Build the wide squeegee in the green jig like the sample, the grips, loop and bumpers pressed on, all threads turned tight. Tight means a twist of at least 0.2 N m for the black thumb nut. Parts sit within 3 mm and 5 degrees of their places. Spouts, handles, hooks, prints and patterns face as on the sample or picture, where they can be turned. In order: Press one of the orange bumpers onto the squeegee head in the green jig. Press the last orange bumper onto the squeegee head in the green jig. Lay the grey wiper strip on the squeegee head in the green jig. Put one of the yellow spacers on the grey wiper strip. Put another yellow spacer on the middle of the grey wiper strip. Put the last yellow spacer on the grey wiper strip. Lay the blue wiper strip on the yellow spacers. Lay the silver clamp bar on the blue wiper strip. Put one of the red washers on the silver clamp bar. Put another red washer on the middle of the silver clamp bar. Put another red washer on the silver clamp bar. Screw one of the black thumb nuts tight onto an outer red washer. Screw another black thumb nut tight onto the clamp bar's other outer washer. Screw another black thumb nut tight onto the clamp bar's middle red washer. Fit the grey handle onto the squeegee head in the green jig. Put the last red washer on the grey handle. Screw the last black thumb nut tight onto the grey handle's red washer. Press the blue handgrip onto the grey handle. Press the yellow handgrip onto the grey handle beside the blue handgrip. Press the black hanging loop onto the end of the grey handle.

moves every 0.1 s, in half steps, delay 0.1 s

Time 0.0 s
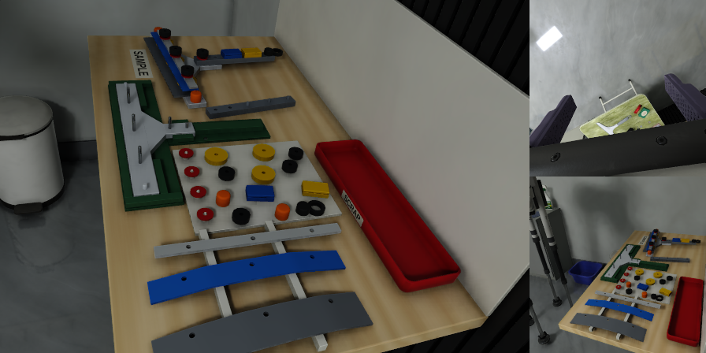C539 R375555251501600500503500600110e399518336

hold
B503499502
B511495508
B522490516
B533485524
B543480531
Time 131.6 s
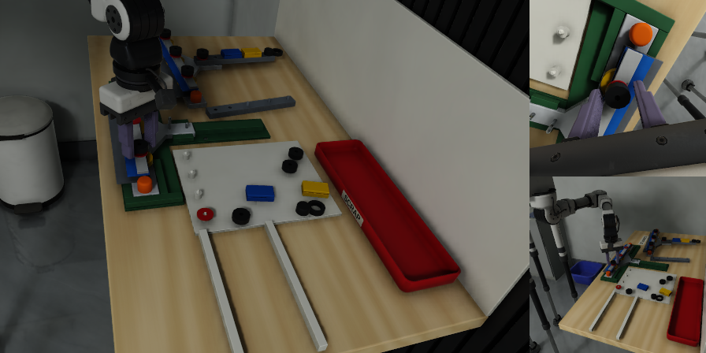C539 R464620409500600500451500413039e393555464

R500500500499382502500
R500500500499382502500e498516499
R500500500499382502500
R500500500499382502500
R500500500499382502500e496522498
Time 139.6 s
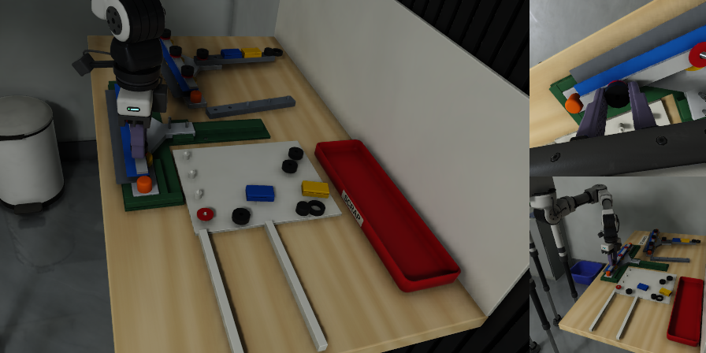C539 R464620409499600501492499600027e395547464

R501500498498520499500e492512503
R501500498498520499500
R501500498498522499500
R501500498496522498500
R501500498496520498500
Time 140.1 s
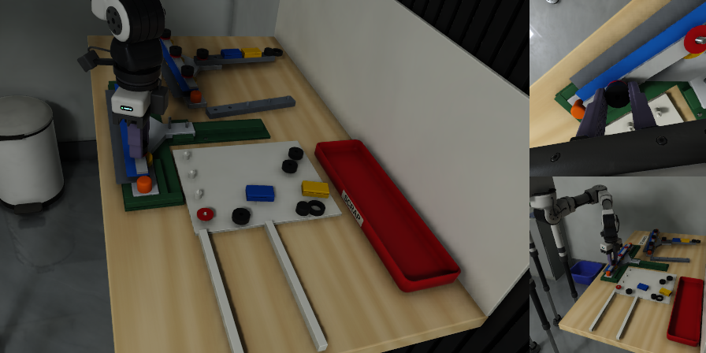C539 R464620409499600501509499600027e395548464

R501500498498522499500
R501500498498522499500
R501500498498522499500
R500500500500496500500
hold
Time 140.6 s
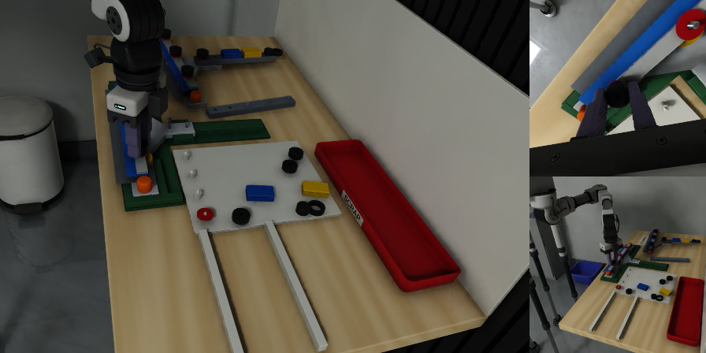C539 R464620409499600501525499597027e395547464

hold
hold
hold
R500500500500512500500
R500500500500524500500
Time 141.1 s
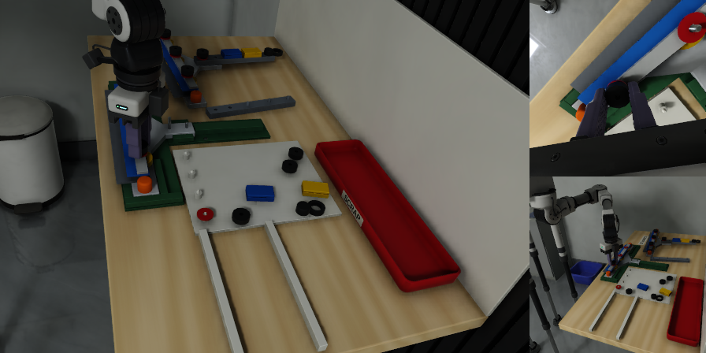C539 R464620409499600501521499598027e395547464

R500500500501520498500
hold
hold
R500500500500504500512
hold
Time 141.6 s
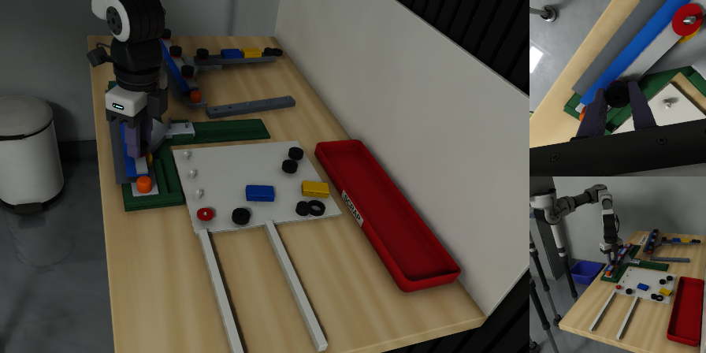C539 R464620409499600501530499595027e395547464

hold
hold
hold
hold
hold
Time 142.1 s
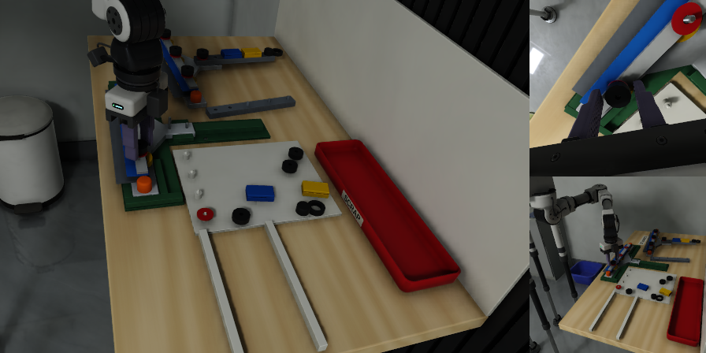C539 R464620409499600501532499595039e395547464

hold
R502478501499498497500
R510456502499490497503
R547460508498460499500
R589476512497428501500
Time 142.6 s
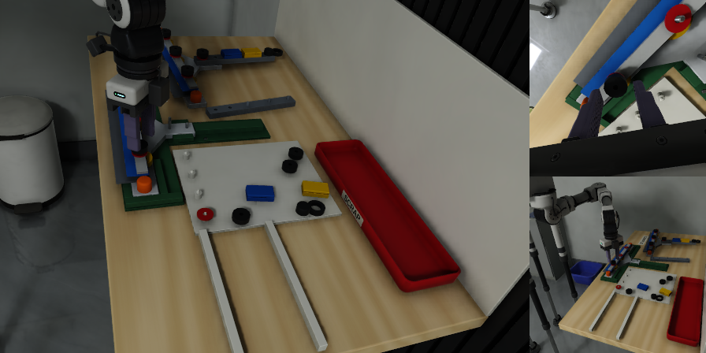C539 R466614410500600501525499597039e394544464

R613492516499408502500
R621502520499398502500
R623506520500396500500e596514477
R623508519500396500500
R623510519500396500500
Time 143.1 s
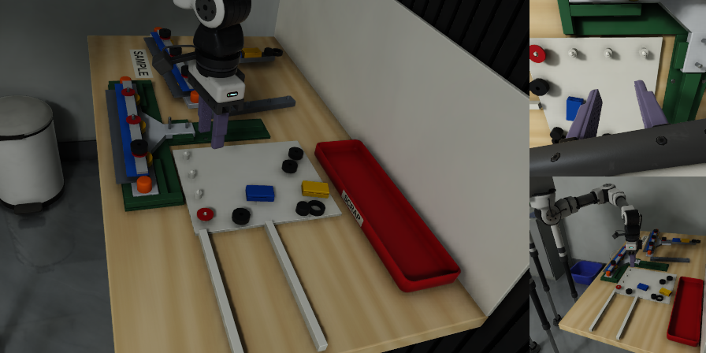C539 R497613414500600500440500580042e417544460

R623510520500398500500
R619516519500408500500
R609524516500422500500
R579530514502452501500
R546530510503480499500
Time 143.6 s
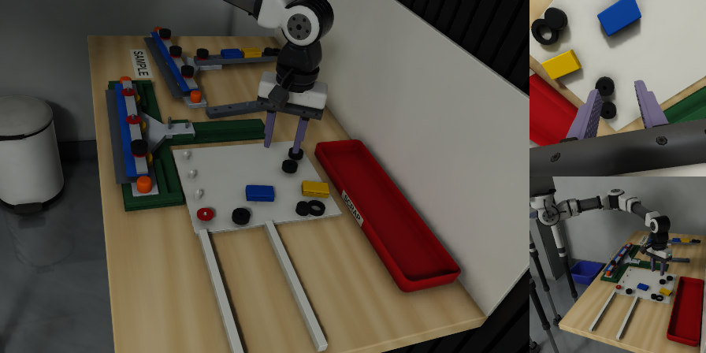C539 R528617419500600499400500510042e441548449

R520520505
hold
hold
hold
R499510502500504500500
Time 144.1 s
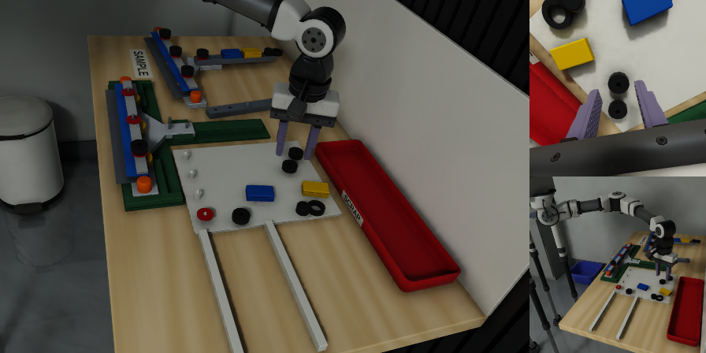C539 R532620419500600500400500506042e446550446

R499522502500508500500
R500530500
R500532500
R500530500500502500500
R500524500
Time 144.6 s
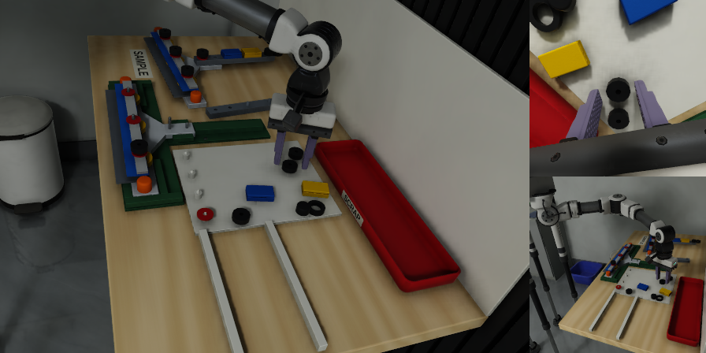C539 R532627420500600500400500509042e446553446

R500512500
R500504500
hold
R500500500500500500482
hold
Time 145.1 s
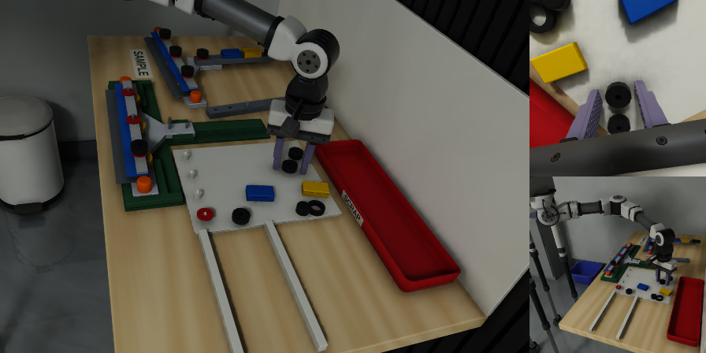C539 R532629420500600500401500510042e447555445

hold
hold
hold
hold
hold
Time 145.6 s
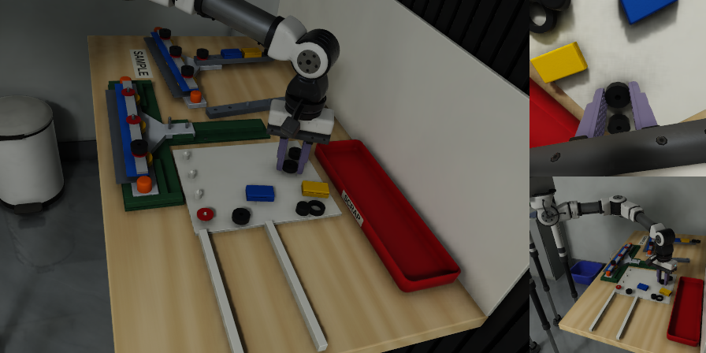C539 R532629420500600500401500510028e447555445

R500500500500500500494
hold
hold
R500478500
R497452501500496500500
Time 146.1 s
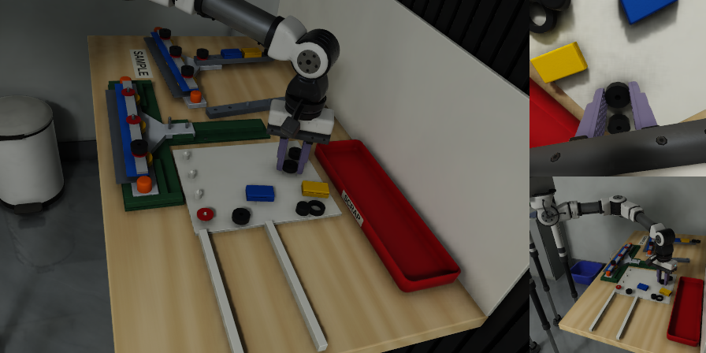C539 R532629420500600500401500510028e447555445

R489426506500484500500
R475416511499466502500
R457438518499436502500
R442470526499412502500
R434488529497402501500
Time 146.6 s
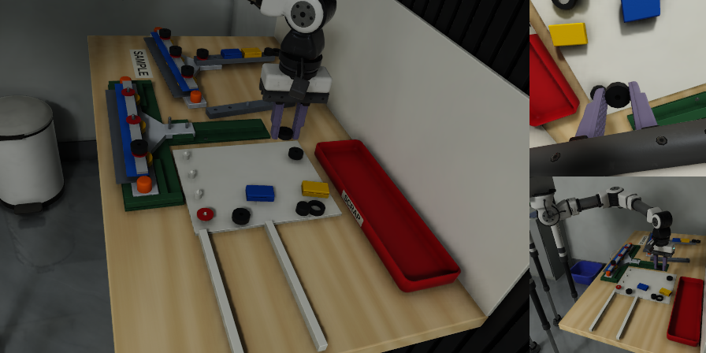C539 R525612423500600500403500474028e441545449

R434492529499400502500e434490534
R432494529499400502500e434488529
R434496529499400502500e434484525
R434496529499398502500
R434492529499398502500
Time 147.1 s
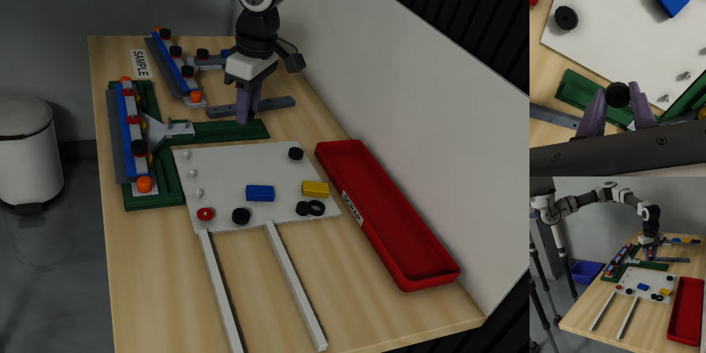C539 R507610431501600500464500407028e423541458

R432494529498400504500
R432494529498400504500
R434494529499400502500
R435494528499400502500
R435494528499400502500
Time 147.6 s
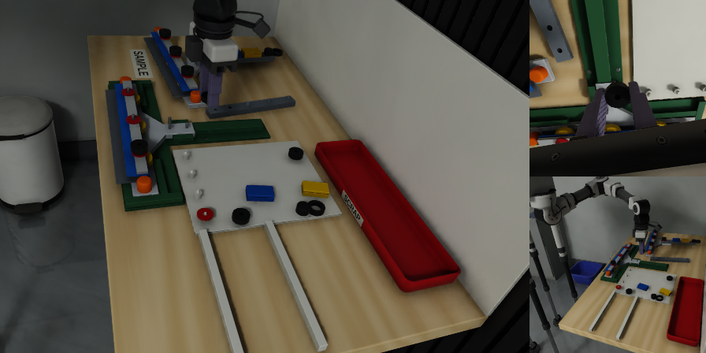C539 R489608439500600500554500416028e404534461

R434494529499400502500e430480499
R434494529499400502500
R434494529499400502500
R434494529499400502500
R434496529499398502500
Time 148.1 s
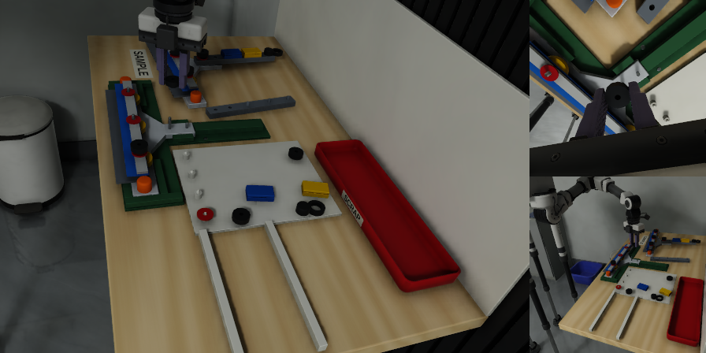C539 R470606447501600500600499494028e385528460

R434496529498400504500e431494487
R435494528499402502500e429512488
R439494527499406502500e433500483
R445494524499414502500e448484479
R459496519499436502500
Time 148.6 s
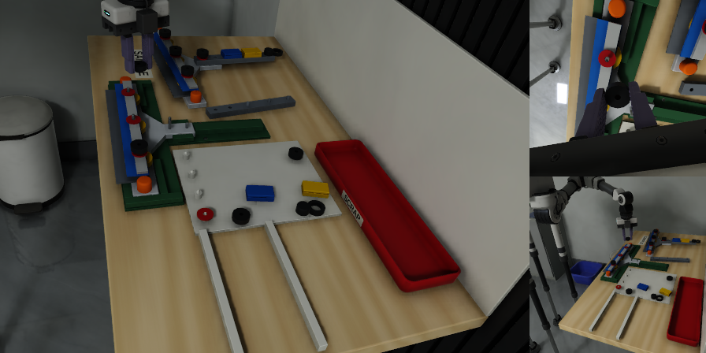C539 R453605454501600500566500575028e366525456

R473498512499458502500
R487500505499480502500
R497500503500494500500
hold
hold
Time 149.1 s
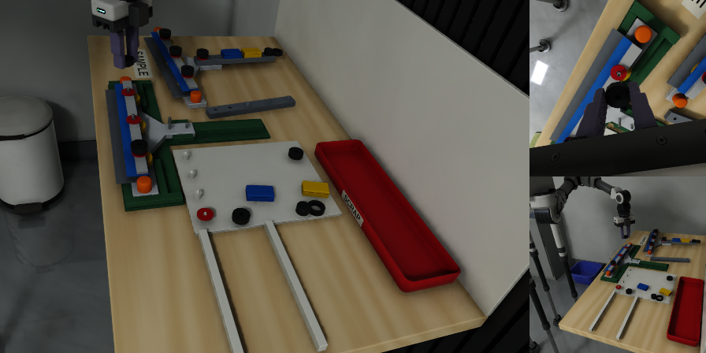C539 R448605457500600500543500590028e360522453

R500510500500496500500
R500524500500490500500
R502540501500486500500
R502548501500484500500
R500544500500490500500
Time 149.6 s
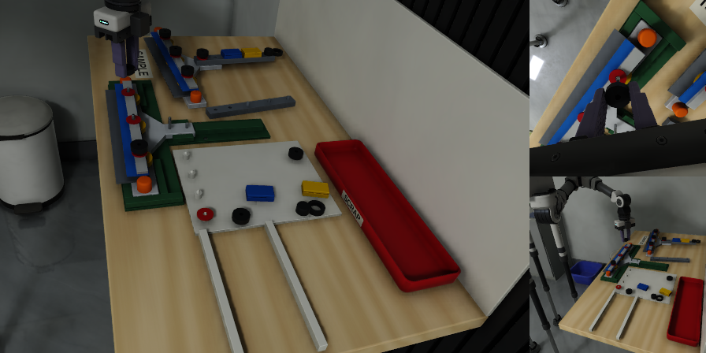C539 R448611457500600500536500593028e361524454

R500536500
R500526500
R500520500
hold
hold
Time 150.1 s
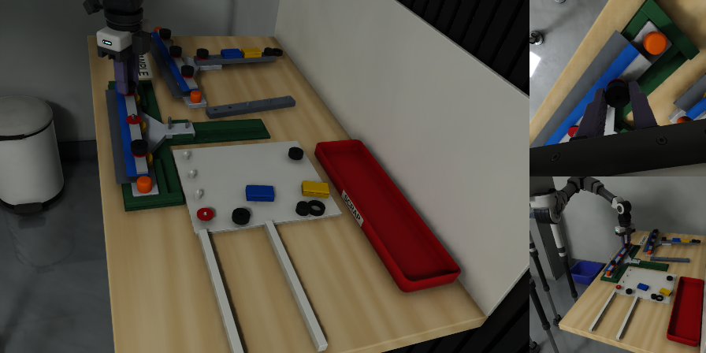C539 R448619457500600500533500594027e363528456

hold
R500504500500526500500
R500504500500556500500
R500504500501586498500
R500504500501608498500
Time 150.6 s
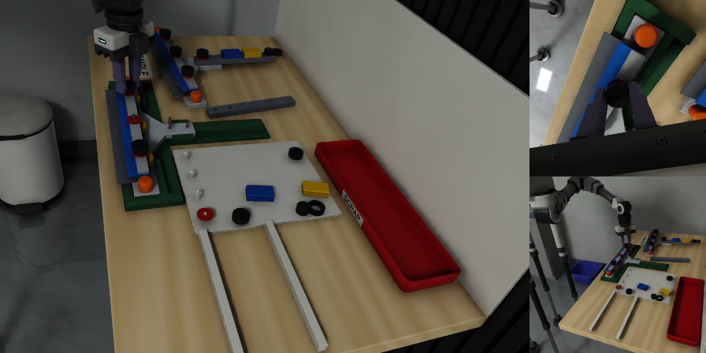C539 R448619457500600500558500582027e363529456

R502504501501616498500
R502502501501618498500e494520504
R502502501502620496500
R502502501502620496500
R502502501502620496500
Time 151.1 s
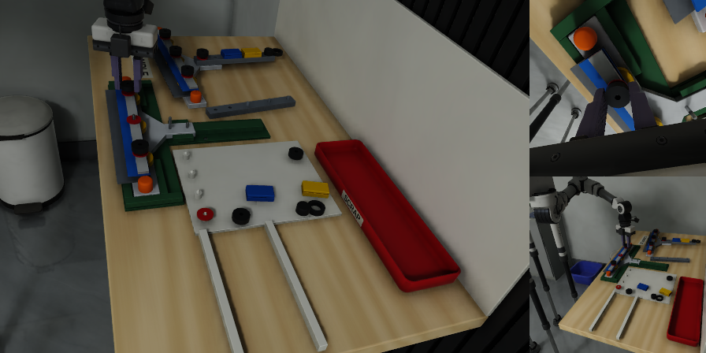C539 R448619457499600500599501487027e362532457

R504502502502620496500
R504502500502620496500
R503502499500618496500
R503502499500618496500
R503502499500620496500
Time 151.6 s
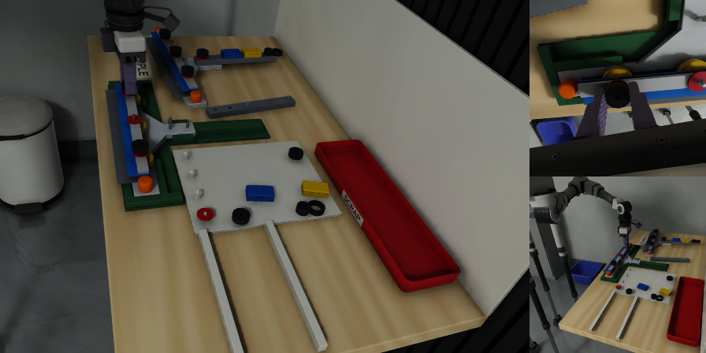C539 R448619457499600501533501406027e362534457

R503502499500620496500
R503502499499620497500e493518501
R501502498499620497500
R501502498499618497500
R501502498499618497500
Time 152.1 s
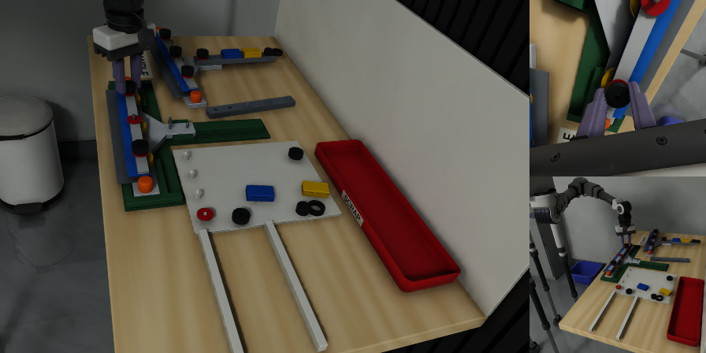C539 R448619457500600500430500428027e361537457

R501502498501620498500
R501502498501620498500
R501502498502618496500
R501502498500618496500
R501502498499620497500
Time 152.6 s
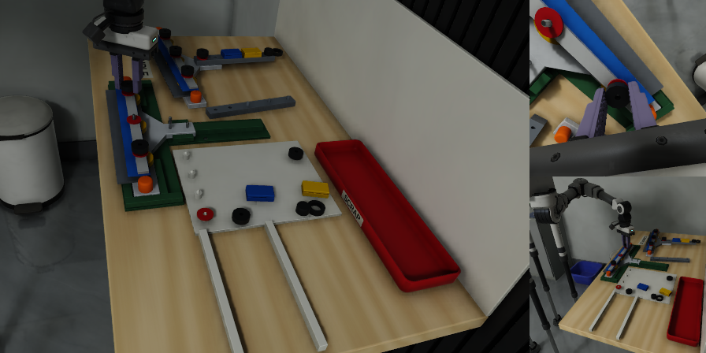C539 R448619457500600500404499530027e360538457

R500504500501620498500
R500502500500616496512
R500502500500598496500
R500502500499568497500
R502502501498514499500
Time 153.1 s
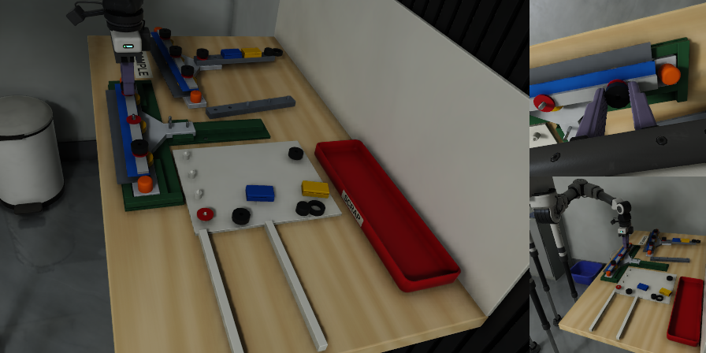C539 R448619457500600501473499596034e360539457

R500502500498460499500e498506499
R501500498500416500500
R501498498499392502500
R500500500499384502500e500496500
R500500500499382502500
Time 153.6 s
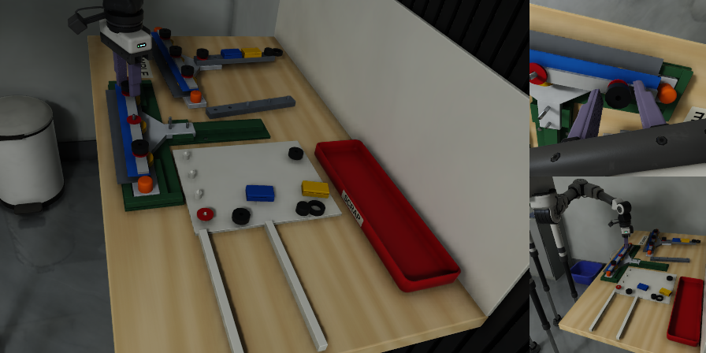C539 R448619457500600500424500565039e360539457

R500500500497382501500
R502500501497382501500
R500500500499382502500e500500500
R500500500499382502500
R500500500499382502500
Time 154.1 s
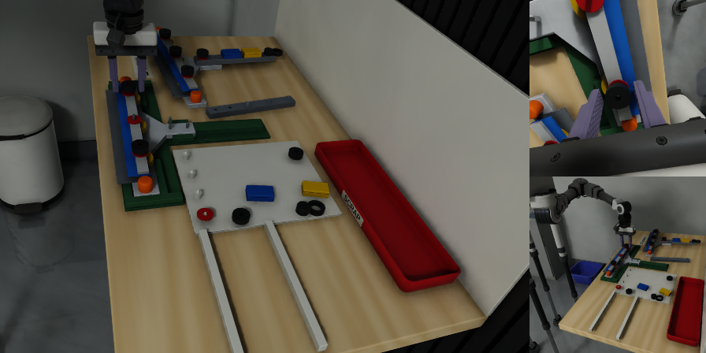C539 R448619457500600500408500461039e360538457

R500500500499382502500
R500500500499382502500
R500500500499382502500
R500500500499382502500e500498500
R500500500499382502500
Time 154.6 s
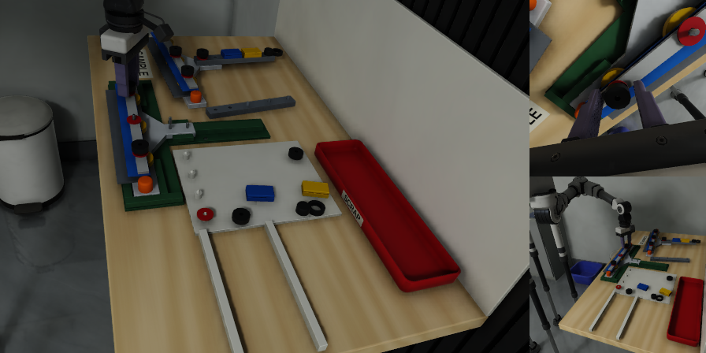C539 R448619457500600500493500400039e361536457

R500500500499382502500
R500500500499382502500
R500500500500382500500
R500500500500382500500e503496499
R500500500499382502500
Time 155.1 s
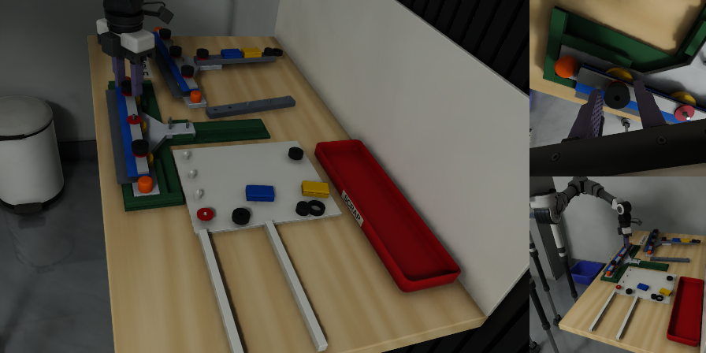C539 R448619457500600500586500449039e362534457

R500500500497382501500
R500500500497382501500
R500500500499382502500
R500502500499382502500
R500500500499386502485e503494499
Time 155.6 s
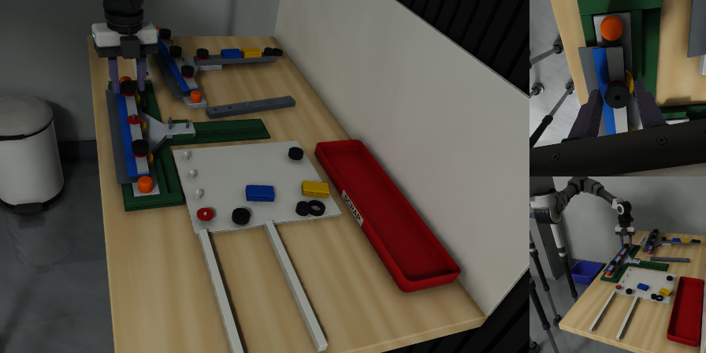C539 R448619457500600500584500554039e362531457

R500500500499404502500
R500500500499428502500
R500500500500460500500
R500500500500486500494
hold
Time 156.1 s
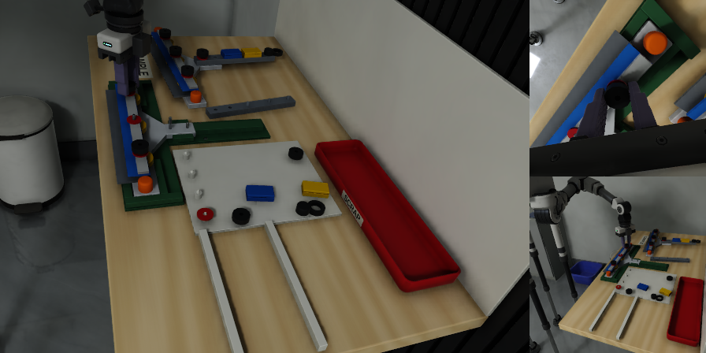C539 R448619457500600500533499594027e363529456

hold
hold
hold
R500500500500528500500
R500500500500558500500
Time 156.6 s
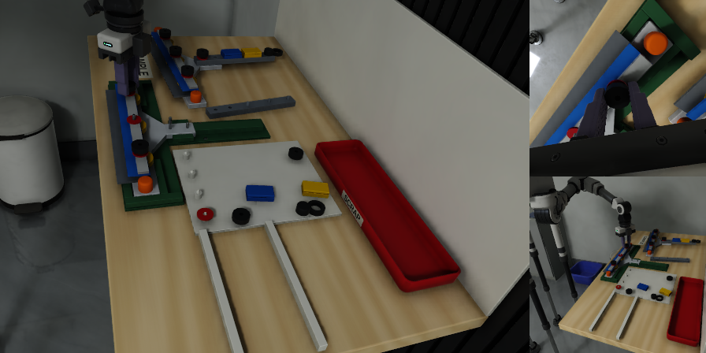C539 R448619457500600500535500594027e363529456

R500500500501586498500
R500500500501606498500
R500500500501616498500
R500500500501618498500
R502500501502618496500
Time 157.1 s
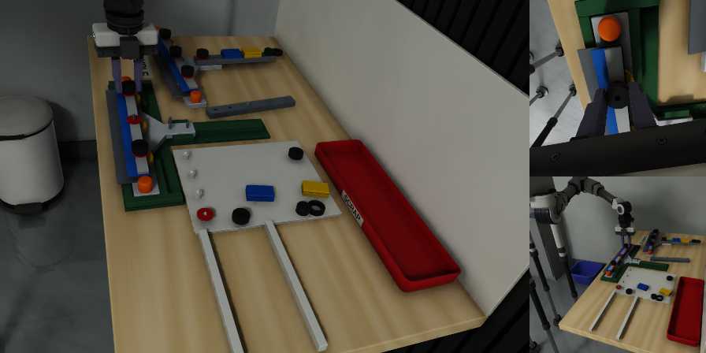C539 R448619457499600500595501530027e363531457

R502500501500618496500
R502500501500618496500
R502500501500618496500
R502500501500618496500
R502500501500618496500e491518500
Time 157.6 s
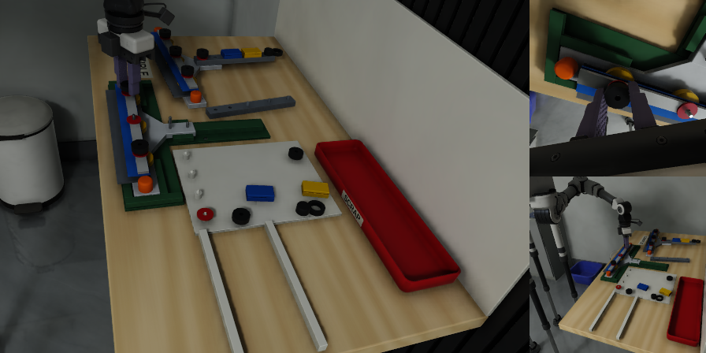C539 R448619457499600500570501429027e362534457

R503500499500618496500
R503500499500618496500
R503500499499620497500
R502500501499620497500
R502500501499618497500
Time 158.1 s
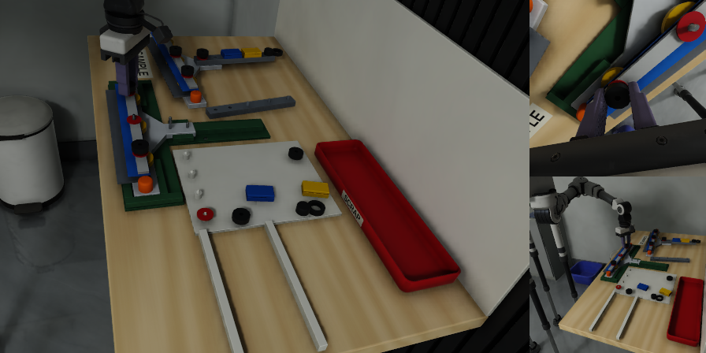C539 R448619457499600501467500406027e361536457

R500500500500618496500
R500500500500618496500
R503500499499618497500
R503500499501618498500
R502500501501618498500
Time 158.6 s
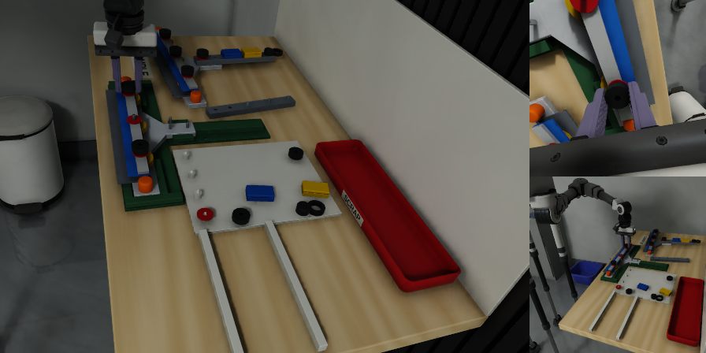C539 R448619457499600500401499487027e361538457

R500500500500618496500
R502500501500618496500
R502500501500618496500
R502500501499616497512
R502500501499596497500
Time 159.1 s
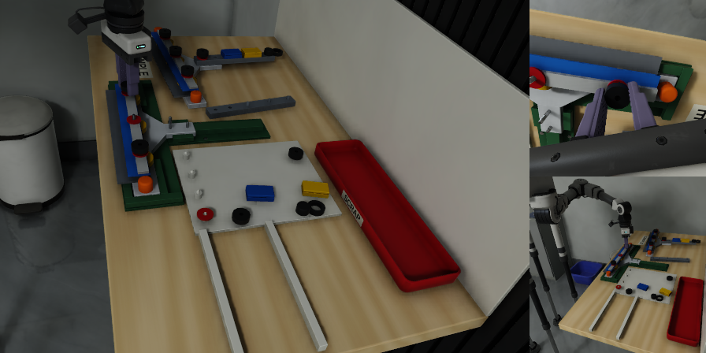C539 R448619457499600500443499582027e361539457

R503500499500568496500
R503500499500514496500
R502500501499458497500e494508499
R500500500498416499500
R498500499497392501500
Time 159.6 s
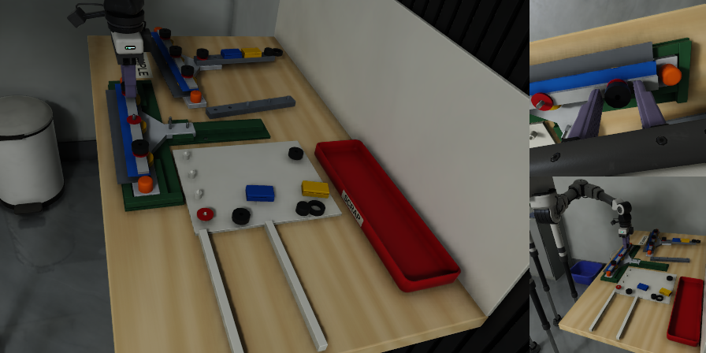C539 R448619457500600500457500590039e360540458

R500500500497384501500
R500500500499384502500
R500500500499382502500
R500500500499382502500e500502500
R500500500497382501500
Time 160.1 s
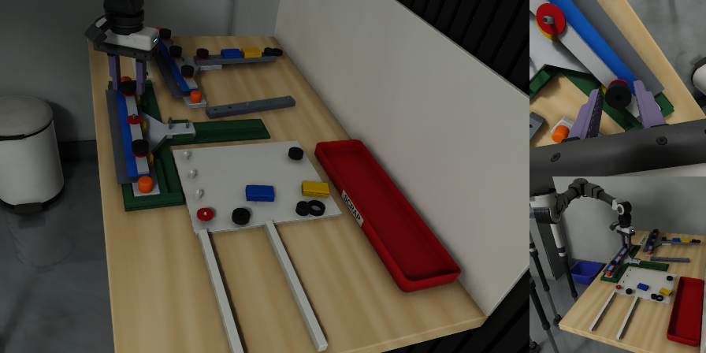C539 R448619457500600500400500504039e360539457

R500500500497382501500
R500500500499382502500
R500500500499382502500
R500500500499382502500
R500500500499382502500e500498500
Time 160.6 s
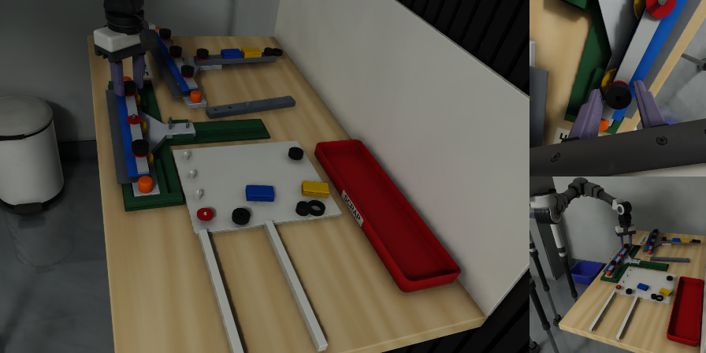C539 R448619457500600500451500413039e361538457

R500500500499382502500
R500500500499382502500
R500500500499382502500
R500500500499382502500
R500500500499382502500
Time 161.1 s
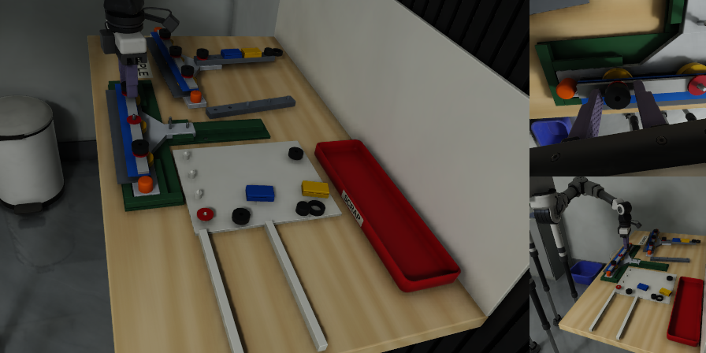C539 R448619457500600500556500417039e361536457

R500500500499382502500e500498500
R500500500499384502500
R500500500499384502500
R500500500499382502500
R498500499499382502500
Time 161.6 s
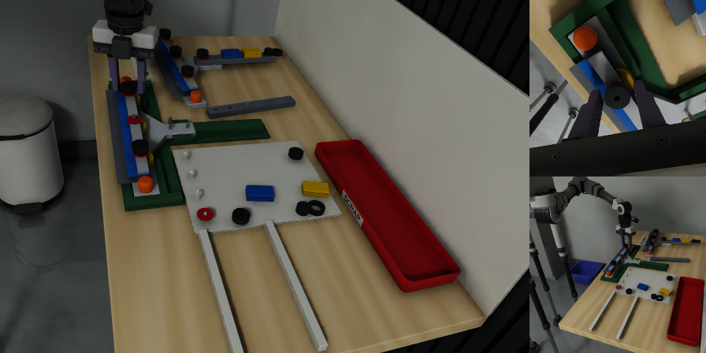C539 R448619457500600500599500512039e362534457

R500500500499382502500
R500500500499386502485e503492499
R500500500500404500500
R500500500500428500500
R500500500500460500500
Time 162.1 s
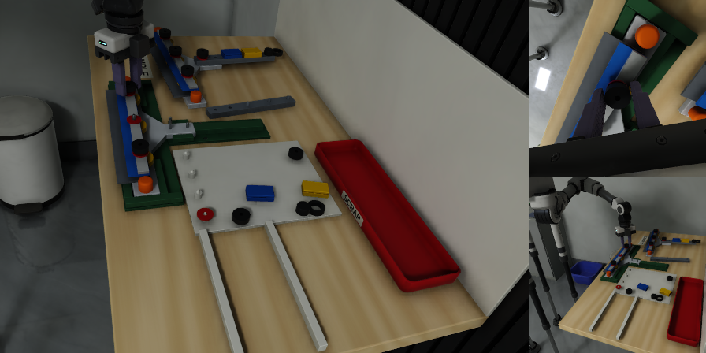C539 R448620457500600500544500590028e363531456

R500500500499486502494
hold
hold
hold
hold
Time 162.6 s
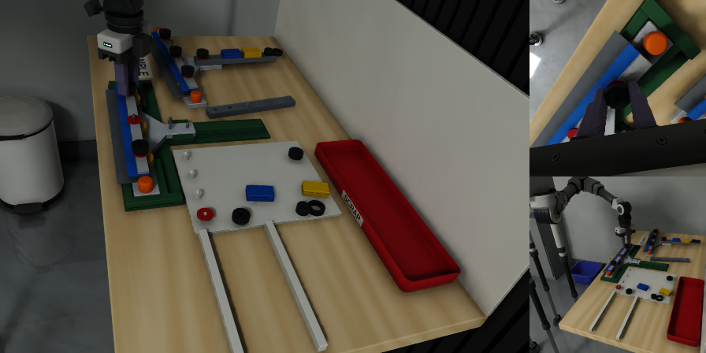C539 R448619457500600500534500594027e363530456

R501500498500528500500
R501500498500558500500
R500500500501586498500
R500500500501606498500
R500500500501616498500
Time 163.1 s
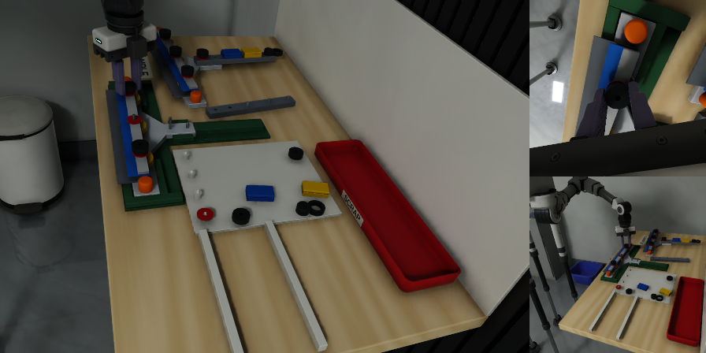C539 R448620457500600500574500567027e363531457

R502500501501618498500
R502500501500618496500e493520501
R502500501500618496500
R502500501500620496500
R502500501500620496500
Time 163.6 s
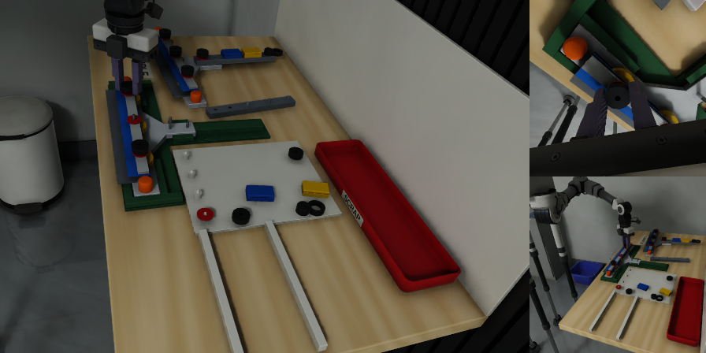C539 R448620457499600500593501464027e362534457

R503500499500618496500
R503500499500618496500
R503500499500618496500
R502500501498618495500
R502500501497618497500
